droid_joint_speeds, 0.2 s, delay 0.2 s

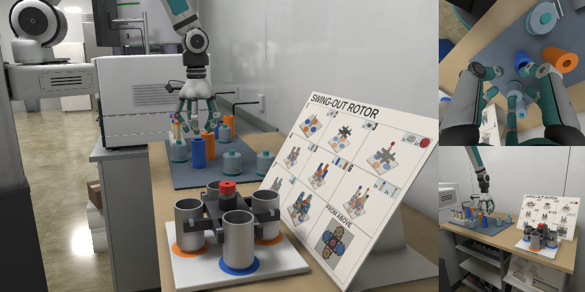R joints 22 28 127 -2 25 2, 436 -155 148, -1 -1 -100, 93 -37 0, 56, tips 0 -36 147, 34 -11 147, 21 29 146, -21 29 147, -34 -11 147. Torso joints 839. Base. Camera -86 -1059 376, 53 80 -27, 83 -56 -3

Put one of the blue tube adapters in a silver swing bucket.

[-0.08, 0.08, -0.02, 0.00, -0.06, 0.09, 0.65, 0.000, 0.000, 0.000, 0.000, 0.000, 0.000, 0.000, 0.000, 0.000, 0.000, 0.000, 0.000, 0.000, 0.000, 0.000, 0.000, 0.000, 0.000, 0.00]
